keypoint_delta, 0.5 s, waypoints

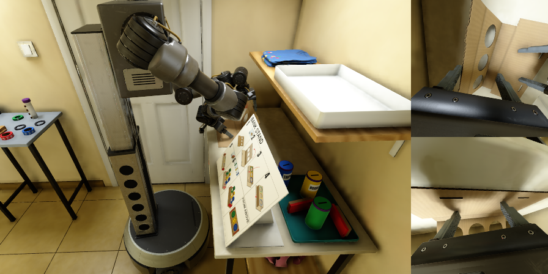R 112 682 1023, 61 73 31, -45 0 89, 91. L 226 563 1045, 27 96 1, -96 27 -3, 78. Base. Camera 700, -1 57 82, 100 1 0

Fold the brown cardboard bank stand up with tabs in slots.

R502507500497504499497504499 L471506500550484502433520498 B500500500
